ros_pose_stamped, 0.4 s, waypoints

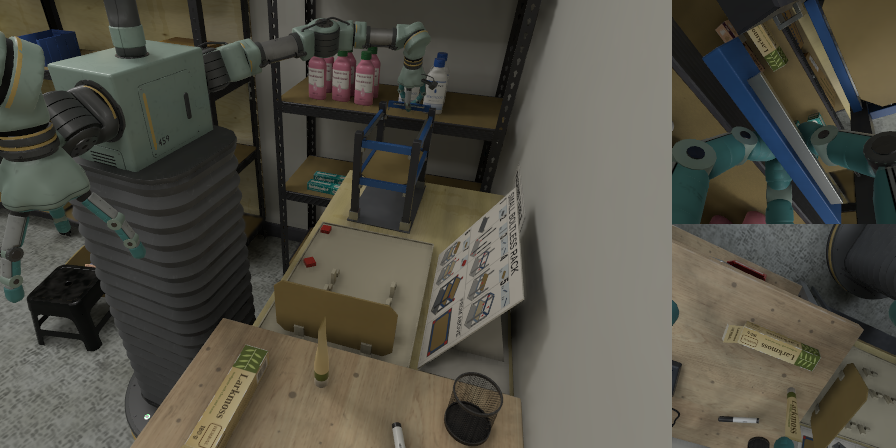R 308 -437 418, 0 0 -100, 0 100 0, 142, tips 0 -82 147, 71 41 147, -71 41 147. L 486 720 298, -2 28 -96, 7 -96 -28, 9, tips 0 17 145, 6 -8 142, -6 -8 142. Base. Camera 798 -715 781, -31 77 -57, 92 39 3
right_pose: {position: {x: 0.3076, y: -0.4371, z: 0.4183}, orientation: {x: 0.000, y: -1.000, z: 0.000, w: 0.001}}
right_gripper: {position: 0.1421}
right_thumb: {thumb_x: 0.0000, thumb_y: -0.0819, thumb_z: 0.1467}
right_index: {index_x: 0.0707, index_y: 0.0408, index_z: 0.1467}
right_middle: {middle_x: -0.0707, middle_y: 0.0408, middle_z: 0.1467}
left_pose: {position: {x: 0.4860, y: 0.7201, z: 0.2982}, orientation: {x: -0.990, y: -0.034, z: 0.004, w: 0.140}}
left_gripper: {position: 0.0088}
left_thumb: {thumb_x: 0.0000, thumb_y: 0.0172, thumb_z: 0.1447}
left_index: {index_x: 0.0063, index_y: -0.0079, index_z: 0.1420}
left_middle: {middle_x: -0.0061, middle_y: -0.0079, middle_z: 0.1421}
base: {forward: 0.0000, left: 0.0000, turn_left: 0.000}

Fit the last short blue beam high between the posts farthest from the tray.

right_pose: {position: {x: 0.3077, y: -0.4379, z: 0.4180}, orientation: {x: 0.000, y: -1.000, z: 0.000, w: 0.001}}
right_thumb: {thumb_x: 0.0000, thumb_y: -0.0818, thumb_z: 0.1467}
right_middle: {middle_x: -0.0707, middle_y: 0.0408, middle_z: 0.1468}
left_pose: {position: {x: 0.4871, y: 0.7162, z: 0.2970}, orientation: {x: -0.991, y: -0.036, z: 0.009, w: 0.129}}
left_gripper: {position: 0.0000}
left_thumb: {thumb_x: 0.0000, thumb_y: 0.0062, thumb_z: 0.1401}
left_index: {index_x: -0.0006, index_y: 0.0003, index_z: 0.1366}
left_middle: {middle_x: 0.0008, middle_y: 0.0003, middle_z: 0.1367}
base: {forward: -0.0001, left: -0.0003, turn_left: 0.000}
